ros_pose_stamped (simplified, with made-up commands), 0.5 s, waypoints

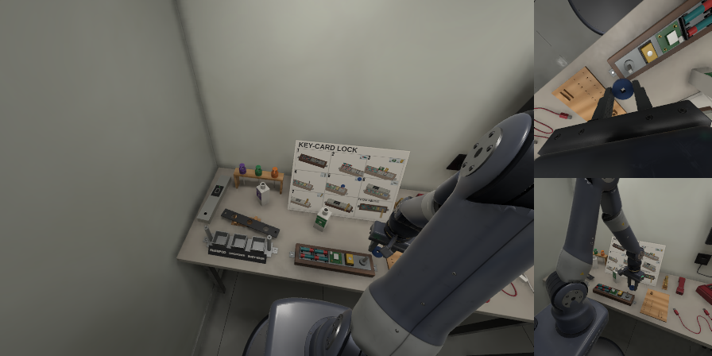R 355 -148 116, 1 -1 -100, 29 96 -1, 35. Base. Camera 19 167 768, 67 12 -73, 17 -98 0
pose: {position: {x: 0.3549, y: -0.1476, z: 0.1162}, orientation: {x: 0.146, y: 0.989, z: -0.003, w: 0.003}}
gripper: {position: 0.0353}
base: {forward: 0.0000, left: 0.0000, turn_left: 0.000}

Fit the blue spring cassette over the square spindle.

pose: {position: {x: 0.3429, y: -0.1229, z: 0.1037}, orientation: {x: 0.124, y: 0.992, z: -0.002, w: 0.003}}
gripper: {position: 0.0007}
base: {forward: 0.0001, left: 0.0001, turn_left: 0.000}
